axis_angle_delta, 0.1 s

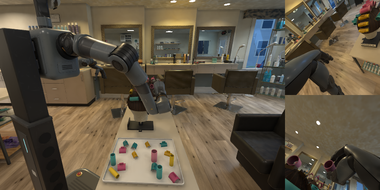R 440 -460 339, 76 61 -22, 22 7 97, 24, tips 16 26 123, 25 67 124, 6 66 124, -14 42 56. L 506 128 332, 0 0 -100, -100 0 0, 96, tips 17 13 122, 29 -106 123, 6 -107 125, -18 -107 121. Base. Camera -381 -857 568, 82 49 -30, 51 -86 -1

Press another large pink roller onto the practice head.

right position: 0.7 2.0 0.9; rotation: -0.68 -0.30 0.67 9.4; gripper: 0.9; thumb: 0.8 4.1 -1.9; index: -0.2 -2.3 -0.8; middle: 0.0 -2.1 -1.0; ring: 0.0 0.1 0.0
left position: 0.0 0.0 0.0
base: 0.0 0.0 0.0
